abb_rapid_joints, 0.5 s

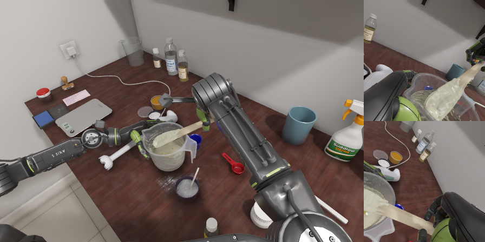R joints 108 87 -92 112 78 -72 27, 448 -427 192, 1 -4 -100, 100 -2 1, 8, tips 17 31 107, 18 62 108, 7 46 63, -10 43 56, -22 42 51. L joints 57 0 -71 69 -86 22 -153, 477 -267 90, -38 -85 -38, -88 45 -13, 96, tips 15 23 117, 21 -119 117, 4 -117 119, -13 -112 119, -29 -110 99. Torso joints 303. Camera -7 -397 648, 72 6 -69, 1 -100 -8
T_ROB_R: MoveAbsJ [108.1,86.5,-91.9,111.6,78.2,-72.0,26.9], vmax, fine, tool0;
T_ROB_R: g_MoveTo 7.7;
T_ROB_R: Set_thumb [17.4,30.8,106.9];
T_ROB_R: Set_index [17.8,61.6,108.1];
T_ROB_R: Set_middle [6.7,45.5,62.7];
T_ROB_R: Set_ring [-10.0,42.8,55.8];
T_ROB_R: Set_little [-22.0,42.0,51.1];
T_ROB_L: MoveAbsJ [56.6,0.3,-70.6,69.1,-85.8,21.7,-153.0], vmax, fine, tool0;
T_ROB_L: g_MoveTo 96.0;
T_ROB_L: Set_thumb [15.2,22.7,117.4];
T_ROB_L: Set_index [20.6,-118.5,116.7];
T_ROB_L: Set_middle [3.9,-116.7,118.6];
T_ROB_L: Set_ring [-12.9,-112.3,119.0];
T_ROB_L: Set_little [-28.6,-109.8,98.6];
Set_torso [303.3];

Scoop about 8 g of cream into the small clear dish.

T_ROB_R: MoveAbsJ [108.3,90.0,-89.8,101.6,93.5,-68.7,16.8], vmax, fine, tool0;
T_ROB_R: g_MoveTo 0.0;
T_ROB_R: Set_thumb [17.8,37.4,102.3];
T_ROB_R: Set_index [19.0,55.1,105.5];
T_ROB_R: Set_middle [6.7,45.5,62.6];
T_ROB_R: Set_ring [-10.1,43.0,55.4];
T_ROB_R: Set_little [-21.6,42.0,51.2];
T_ROB_L: MoveAbsJ [56.6,0.4,-70.6,69.1,-85.7,21.8,-153.2], vmax, fine, tool0;
T_ROB_L: Set_thumb [15.2,22.2,117.6];
T_ROB_L: Set_index [21.0,-116.4,117.8];
T_ROB_L: Set_middle [3.9,-116.3,118.9];
T_ROB_L: Set_ring [-13.0,-112.3,119.0];
T_ROB_L: Set_little [-28.5,-110.3,98.4];
